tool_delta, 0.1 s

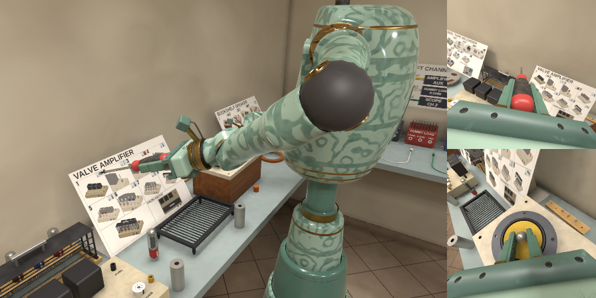R -2 571 1233, -66 66 -37, -47 2 88, 21. L -173 329 670, -91 30 27, 28 -1 96, 29. Base. Camera 735, 0 40 92, 100 0 0

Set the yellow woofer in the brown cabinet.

R499500500500500500479 L500500500500500500472 B500500500
